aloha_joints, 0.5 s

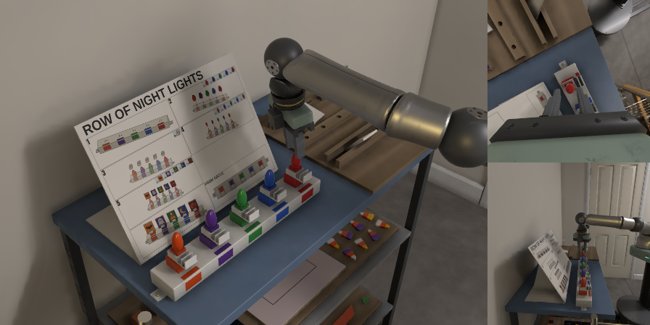R joints -33 78 -88 55 70 100 114, 690 39 992, -12 -11 -99, -67 74 0, 31. Torso joints 537. Base. Camera 493 1015 1703, 24 -76 -61, -95 -30 0
[-0.569, 1.354, -1.543, 0.959, 1.224, 1.739, 1.991, 0.29, 0.537, 0.000, 0.000, 0.000]

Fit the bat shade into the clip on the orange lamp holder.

[-0.617, 1.298, -1.560, 1.175, 1.212, 1.542, 1.391, 0.39, 0.537, 0.000, 0.000, 0.000]
